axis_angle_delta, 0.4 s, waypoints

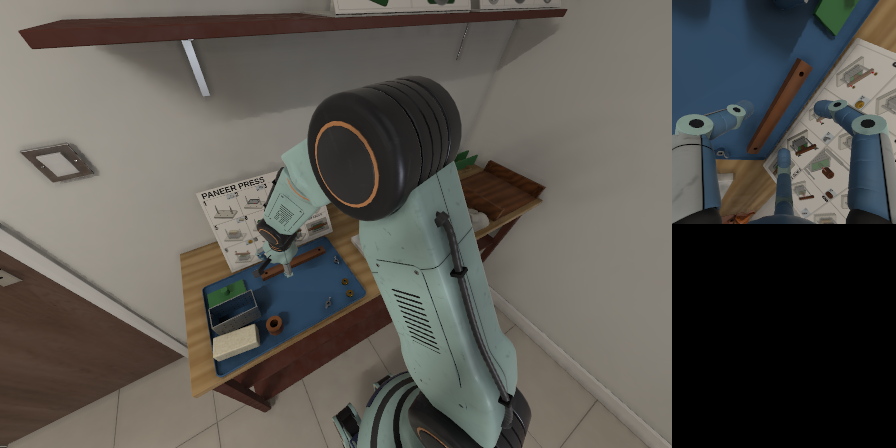R 494 110 122, 36 3 -93, 93 -1 36, 77, tips 0 -47 147, 40 23 147, -40 23 147. Base. Camera 42 169 712, 61 -35 -71, -50 -86 0

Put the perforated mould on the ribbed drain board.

position: -3.6 15.6 -0.5; rotation: -0.10 0.99 -0.01 18.2; gripper: 7.7; thumb: 0.0 0.0 0.0; index: 0.0 0.0 0.0; middle: 0.0 0.0 0.0
base: 0.0 0.0 0.0
